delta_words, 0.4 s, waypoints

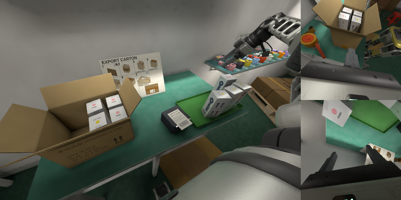R 440 243 583, -33 87 37, -52 16 -84, 90. L -522 247 93, 72 58 39, 48 0 -88, 0. Base. Head -26 44. Camera 523, 0 69 72, 100 0 0

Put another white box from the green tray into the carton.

R right 52 down 32 near 1 tipnear 2 cw 26 tipleft 6 L right 0 open 1 B500500500
